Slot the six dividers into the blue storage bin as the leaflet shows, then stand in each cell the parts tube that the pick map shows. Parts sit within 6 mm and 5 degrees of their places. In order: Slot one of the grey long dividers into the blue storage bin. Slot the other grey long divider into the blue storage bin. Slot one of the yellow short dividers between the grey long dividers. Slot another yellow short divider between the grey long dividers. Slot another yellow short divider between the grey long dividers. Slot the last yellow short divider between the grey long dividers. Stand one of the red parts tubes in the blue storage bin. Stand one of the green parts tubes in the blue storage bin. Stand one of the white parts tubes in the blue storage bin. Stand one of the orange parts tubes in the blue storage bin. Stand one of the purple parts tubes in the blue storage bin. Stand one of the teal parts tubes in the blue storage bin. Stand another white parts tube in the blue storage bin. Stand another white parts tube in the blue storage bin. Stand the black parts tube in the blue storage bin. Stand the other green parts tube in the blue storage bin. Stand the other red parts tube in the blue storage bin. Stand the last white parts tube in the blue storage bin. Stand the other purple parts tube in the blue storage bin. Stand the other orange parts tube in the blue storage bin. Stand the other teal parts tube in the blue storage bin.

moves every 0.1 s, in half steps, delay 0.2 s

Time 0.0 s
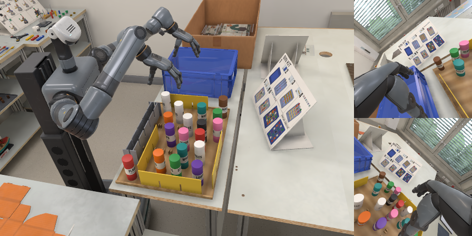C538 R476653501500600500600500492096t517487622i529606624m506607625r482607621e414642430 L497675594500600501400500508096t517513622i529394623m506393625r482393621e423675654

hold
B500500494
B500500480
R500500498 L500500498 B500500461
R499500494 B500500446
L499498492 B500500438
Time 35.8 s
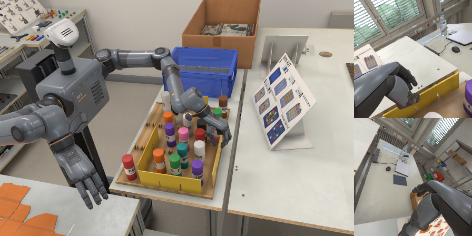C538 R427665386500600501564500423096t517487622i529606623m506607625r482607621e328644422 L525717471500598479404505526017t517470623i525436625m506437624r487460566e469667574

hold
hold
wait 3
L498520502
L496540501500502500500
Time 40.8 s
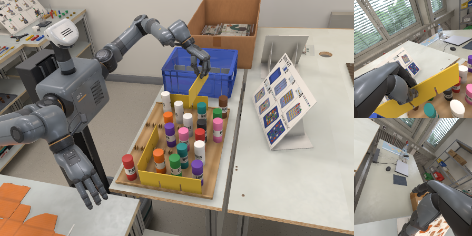C538 R427665386500600501564501423096t517487622i529606623m506607625r482607621e328644422 L511675547496598479409505540000t516461623i524447625m506447624r487458557e437647640

L479506624500506502500
L477506624500506500500
L477506622502508500500
L477506622502508502500
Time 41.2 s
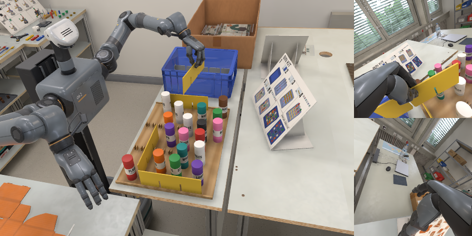C538 R427665386500600501564501423096t517487622i529606623m506607625r482607621e328644422 L506677574495598480411505545000t516461623i524447625m506447624r487458557e416645649

L477506622500506502500e435506513
L477506622500506500500
L477506622502508500500
L477506622502508500500
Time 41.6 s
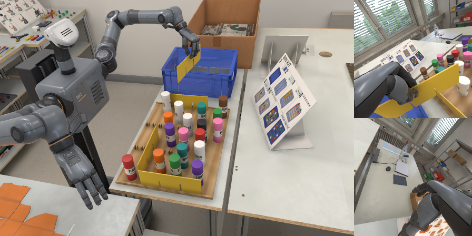C538 R427665386500600501564501423096t517487622i529606623m506607625r482607621e327643422 L502678600493598480413504550000t516461623i524447625m506447624r487458557e401645652

L477504620502506500500
L477506620502504502500
L478506616502504502500
L482506602502504500500
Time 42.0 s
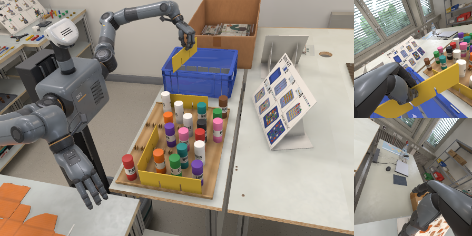C538 R427665386500600501564500423096t517487622i529606623m506607625r482607621e327643422 L497679627492598481416504554000t516461623i524447625m506447624r487458557e394647653

L486504579502504500500
L490502549
L494500523
L499498508
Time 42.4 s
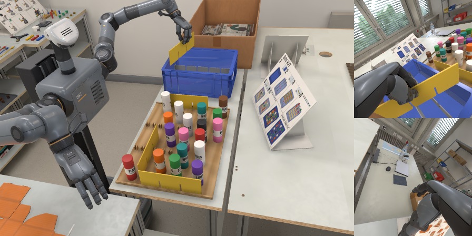C538 R427665386500600501564500423096t517487622i529606623m506607625r482607621e327643422 L494680645491598481417503556000t516461623i524447625m506447624r487458557e394647653

L500498502
L500500500
hold
hold
hold
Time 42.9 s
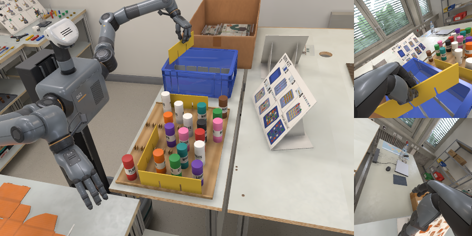C538 R427665386500600501564500423096t517487622i529606623m506607625r482607621e327643422 L494680646491598482417503556000t516461623i524447625m506447624r487458557e394647653

hold
L498498498
hold
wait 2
L500520500494500497500
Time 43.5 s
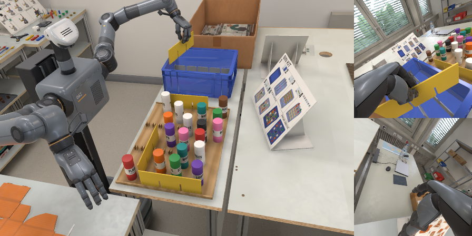C538 R427665386500600501564500423096t517487622i529606623m506607625r482607621e327643422 L493680646491598482417503556000t516461623i524447625m506447624r487458557e394647653

L500540502489498494500
L500546502
L500542502496496497500
L498542500500486500500
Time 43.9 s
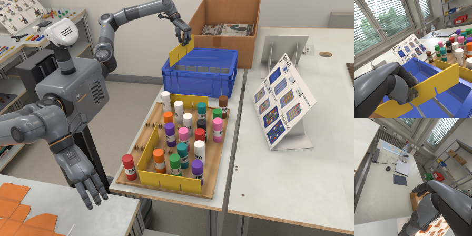C538 R427665386500600501564500423096t517487622i529606623m506607625r482607621e327643422 L493685646494597477417507555000t516461623i524447625m506447624r487458557e392648653

L496542499500474500500
L494542501500466500500
L493542503500468500500
L495546503500476500500e477496494
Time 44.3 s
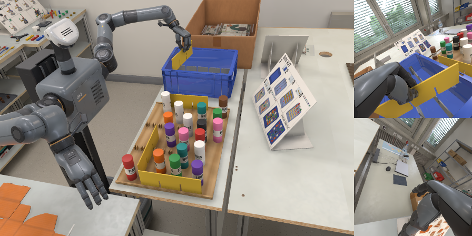C538 R427665386500600501564500423096t517487622i529606623m506607625r482607621e327643422 L493696646498597476409508540000t516461623i524447625m506447624r487458557e386647652

L500548500500486500500t505475489r500499499e488502498
L500542500500494500500
L500538500
L500544500
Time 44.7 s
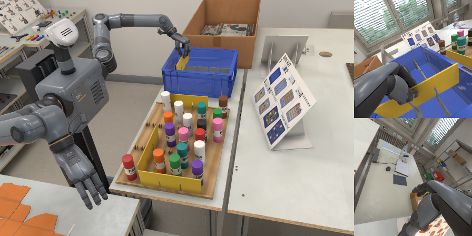C538 R427665386500600501564500423096t517487622i529606623m506607625r482607621e327644422 L492706646501597476405508529000t517461623i524447625m506447624r486457556e383647652

L500556500
L500566500
L500570500
L500558500
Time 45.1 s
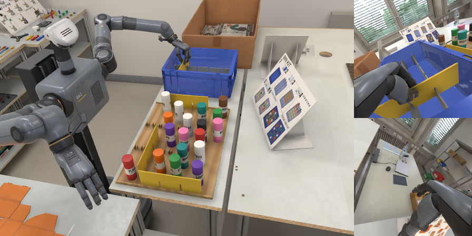C538 R427665386500600501564500423096t517487622i529606623m506607625r482607621e327644422 L492718646501597475405508529000t517461623i524447625m506447624r486457556e386648652

L500540500
L498518500
hold
hold
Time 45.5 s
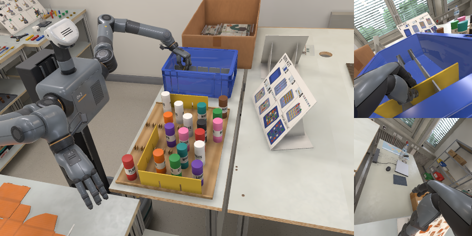C538 R427665386500600501564500423096t517487622i529606623m506607625r482607621e327644422 L492727646501597475405508529000t517461623i524447625m506447624r486457556e389649653

hold
hold
L500500500
L500502500
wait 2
L502502500t502487496i499509497m500506497
Lt501500500i500501500m500501500
Lt500501500i500499500m500499500
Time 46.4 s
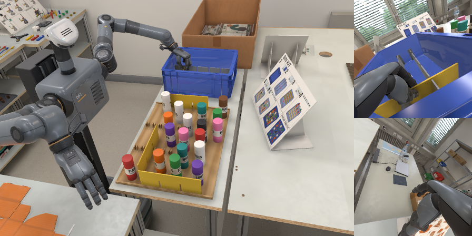C538 R427665386500600501564500423096t517487622i529606623m506607625r482607621e327643422 L492727645501597475405508529000t517461623i524447625m506447624r486457556e389649653

Lt500501500i500498500m500498500
Lt500501500i500497500m500498500
Lt500502500i500497500m500497500
Lt500508499i501491499m500492500r500502504
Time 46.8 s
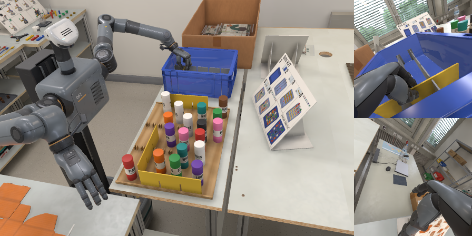C538 R427665386500600501564500423096t517487622i529606623m506607625r482607621e327644422 L492727645501597475405508529002t517464624i524445625m506445624r486457556e389649653

Lt500507500r500503506
Lt500504500i500495500r500502507
Li500499500r500501506
L500486500r500500504
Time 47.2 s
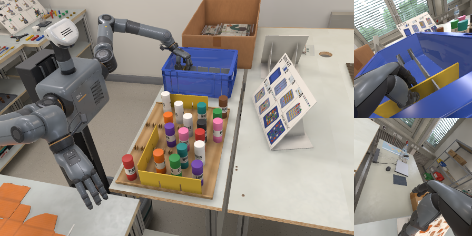C538 R427665386500600501564500423096t517487622i529606623m506607625r482607621e327644422 L492727646501597475405508529017t517470623i525436624m506437624r487459561e389649653

L498464500r500500503
L499436494
L503412480
L511408449
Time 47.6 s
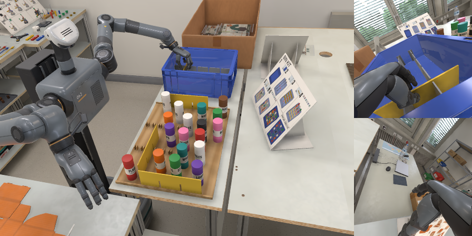C538 R427665386500600501564500423096t517487622i529606623m506607625r482607621e327644422 L492724645501597475405508529018t517471623i525437625m506437624r487460566e387649653

L519424412
L526444387
L530460375
L528470373
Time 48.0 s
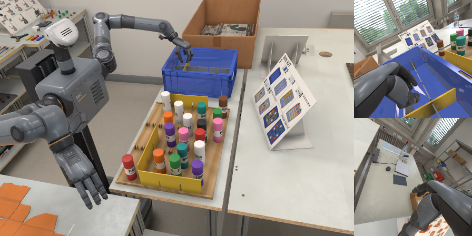C538 R426665386500600501564500423096t517487622i529606623m506607625r482607621e327644422 L495705632501597476405508529018t517471623i525437625m506437624r487460567e385643650

L526476373e541484497
L524482372500498500500e549490498
L522486370
L518488369
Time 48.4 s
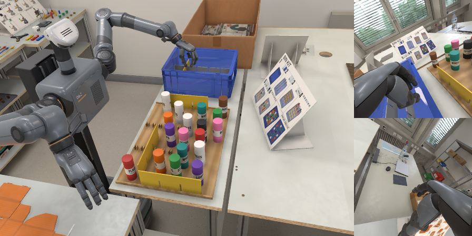C538 R427665386500600501564500423096t517487622i529606623m506607625r482607621e327644422 L501699604501597477405508529018t517470623i525437625m506437624r487460567e394639650

L514490369498500502500
L509492368
L505494367498498500500
L498498368500498500500
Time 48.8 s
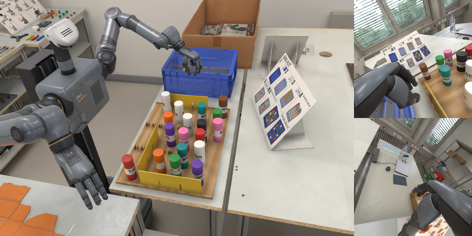C538 R427665386500600501564500423096t517487622i529606623m506607625r482607621e327644422 L504696576500597477404507528018t517470623i525437625m506437624r487460567e411642649

L490500368
L480500369e611552458
L469500371500500502500e605544445
L455500373
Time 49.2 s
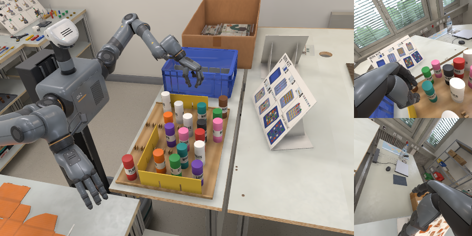C538 R427665386500600501564500423096t517487622i529606623m506607625r482607621e327644422 L502696547500597477404507527018t517470623i525437625m506437624r487460567e435653643

L444502379502498500500
L433504385
L421508393e568522410
L411512402500500502500e557512406
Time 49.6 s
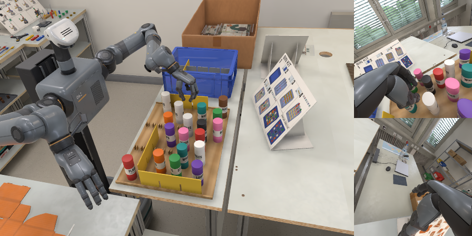C538 R427665386500600501564500423096t517487622i529606623m506607625r482607621e327643422 L492695520500597477404506526018t517470623i525437625m506437624r487460567e455662626

L404516410
L398524418502500500500
L396532423
L402544432
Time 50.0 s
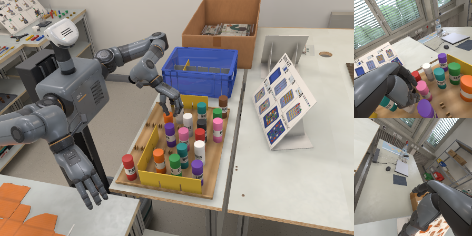C538 R427665386500600501564500423096t517487622i529606623m506607625r482607621e327644422 L472698500499597477404506526018t517470623i525437625m506437624r487460567e466665604

L414558445e512522409
L436560461500500500500e504522430
L465552480e501522460
L487538492e501516484
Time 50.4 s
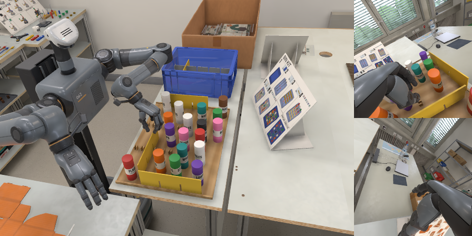C538 R427665386500600501564500423096t517487622i529606623m506607625r482607621e327643422 L452708486499597477404505526018t517471623i525437625m506437624r487460567e469669584

L496522497
L500510502
hold
hold
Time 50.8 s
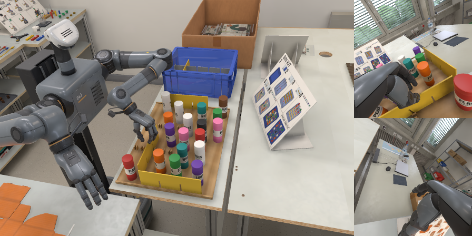C538 R427665386500600501564500423096t517487622i529606623m506607625r482607621e328645421 L449715484499597477404505526018t517470623i525437625m506437624r487460567e469672582

L500500500
hold
L500508500
L498520502
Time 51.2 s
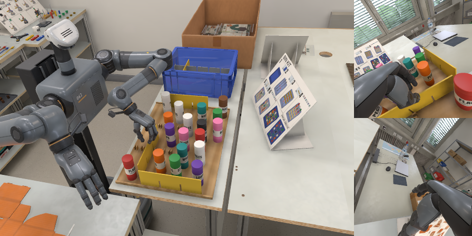C538 R427665386500600501564500423096t517487622i529606623m506607625r482607621e328644421 L449715485499597477404505526018t517470623i525437625m506437624r487460567e469672582

L498532502502500500500
L500540500
L500538500
L500532500
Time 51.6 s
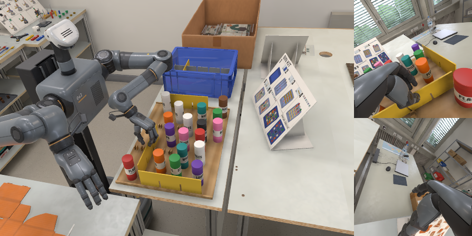C538 R427665386500600501564500423096t517487622i529606623m506607625r482607621e328644421 L448722485499598478404505526018t517470623i525437625m506437624r487460567e469675581

L500522502
L500510502
hold
hold
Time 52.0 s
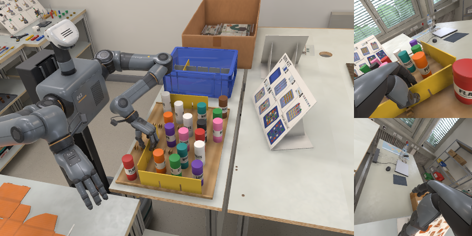C538 R427665386500600501564500423096t517487622i529606623m506607625r482607621e328644421 L448727485499597478404505526018t517470623i525437625m506437624r487460567e469678582

Lt500498500i500502500m500503500
Lt500495500i500505500m500505500
Lm500505500
Lt500496500i500505500m500505500
Lt500496500i500505500m500505500
Lt500496500i500505500m500505500
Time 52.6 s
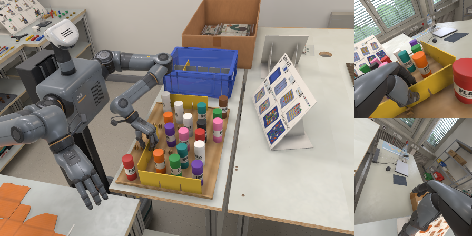C538 R427665386500600501564500423096t517487622i529606623m506607625r482607621e328644421 L448727485499597478404505526009t517466623i525441625m506442625r487460567e469678582

Lt500496500i499505500m500505500
Lt500499500i500501500m500501500
L500500500t501489496i500505498m500504497r500500499
Lt503479491i499509495m500509494r500500497
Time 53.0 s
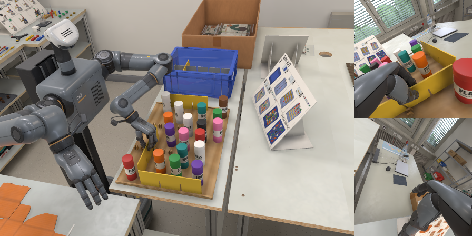C538 R427665386500600501564500423096t517487622i529606623m506607625r482607621e328644421 L448726485499597478404505526001t517464624i524446625m506446625r487460567e469678582

L500496500t504474488i499513494m500512493
L500474500r500500497
L500446500i499514494r500500497e502468500
L498416500t503477490m500512494r500500497e502452498
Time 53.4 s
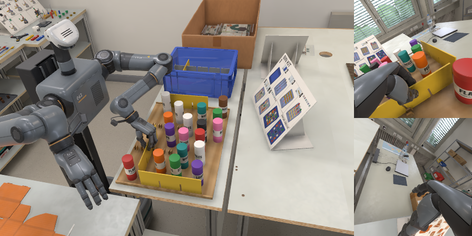C538 R427665386500600501564500423096t517487622i529606623m506607625r482607621e328644421 L448726485499598478404505526000t517461623i524446624m506447624r487460564e469678582

L498394500r500500497
L501382504500502500500
L510378512500502502500r500499497
L529388529500502502500
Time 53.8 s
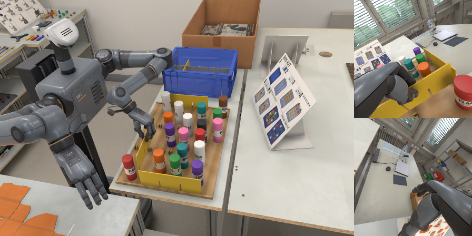C538 R427665386500600501564500423096t517487622i529606623m506607625r482607621e327643422 L448710485499597478404505526000t517461623i524446624m506447624r487460561e469669582

L550404549500504502500e492462570
L567426568500506500500r500499499
L578444580500506500500
L581462585500508500500
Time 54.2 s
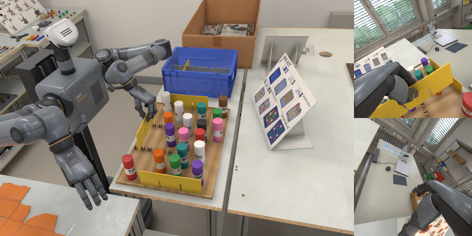C538 R427665386500600501564501423096t517487622i529606623m506607625r482607621e327643422 L455687491498597478404504528000t517461623i524446624m506447624r487459558e469660590

L580474587500508500500
L579482593500506500500
L577488596500506500500
L572492602500508500500e427486597
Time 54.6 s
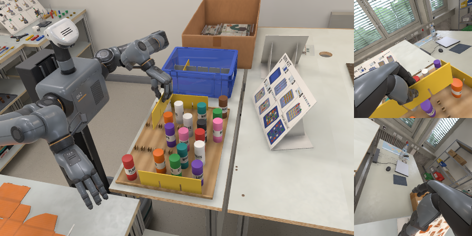C538 R427665386500600501564500423096t517487622i529606623m506607625r482607621e327643422 L475677511497598478406505534000t517461623i524446624m506447624r487458557e459660620

L567496605500508500500
L561498608500508500500
L554502611500506500500
L547502614500506498500
